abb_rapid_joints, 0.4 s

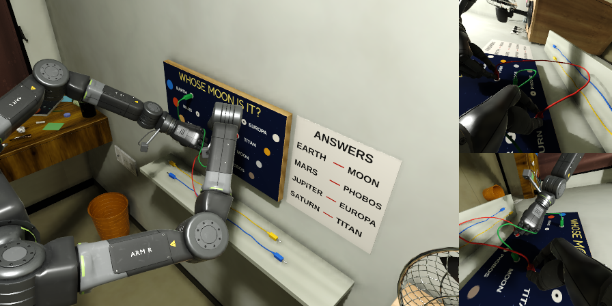R joints 76 18 -47 70 70 -65 -68, 662 -44 1119, 69 2 -72, -3 100 0, 1, tips 19 35 124, 16 57 125, 6 45 62, -10 43 56, -22 41 51. L joints 109 25 -136 76 21 10 43, 659 93 998, 67 -5 -74, -9 99 -14, 0, tips 13 -36 126, 16 -57 127, 6 -45 63, -10 -43 56, -22 -42 51. Torso joints 318. Base. Camera 17 -720 1695, 57 60 -57, 73 -68 0
T_ROB_R: MoveAbsJ [76.5,17.7,-46.7,70.2,69.6,-65.3,-67.8], vmax, fine, tool0;
T_ROB_R: g_MoveTo 0.7;
T_ROB_R: Set_thumb [18.6,35.3,124.4];
T_ROB_R: Set_index [15.9,57.0,125.0];
T_ROB_R: Set_middle [6.4,45.1,62.3];
T_ROB_R: Set_ring [-9.8,42.8,56.1];
T_ROB_R: Set_little [-21.9,41.3,51.1];
T_ROB_L: MoveAbsJ [109.4,25.1,-135.5,75.8,20.9,9.6,42.8], vmax, fine, tool0;
T_ROB_L: g_MoveTo 0.1;
T_ROB_L: Set_thumb [13.2,-36.0,125.7];
T_ROB_L: Set_index [16.2,-56.9,126.9];
T_ROB_L: Set_middle [6.4,-45.2,62.9];
T_ROB_L: Set_ring [-10.0,-43.1,56.0];
T_ROB_L: Set_little [-21.8,-41.9,50.9];
Set_torso [318.3];
Set_base [0.0,0.0,0.0];

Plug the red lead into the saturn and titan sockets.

T_ROB_R: MoveAbsJ [76.1,18.4,-46.7,71.5,69.0,-65.2,-67.0], vmax, fine, tool0;
T_ROB_R: g_MoveTo 4.0;
T_ROB_R: Set_thumb [18.9,32.6,124.4];
T_ROB_R: Set_index [15.8,59.6,125.1];
T_ROB_R: Set_middle [6.3,45.2,63.1];
T_ROB_R: Set_ring [-9.9,43.0,56.0];
T_ROB_R: Set_little [-21.2,40.5,51.8];
T_ROB_L: MoveAbsJ [109.5,25.8,-135.0,76.7,20.6,8.4,42.4], vmax, fine, tool0;
T_ROB_L: g_MoveTo 10.4;
T_ROB_L: Set_thumb [15.5,-27.9,124.2];
T_ROB_L: Set_index [15.0,-66.0,124.8];
T_ROB_L: Set_middle [6.4,-42.6,73.8];
T_ROB_L: Set_ring [-10.0,-41.1,62.0];
T_ROB_L: Set_little [-21.7,-39.7,56.7];
Set_base [0.6,-0.1,0.0];
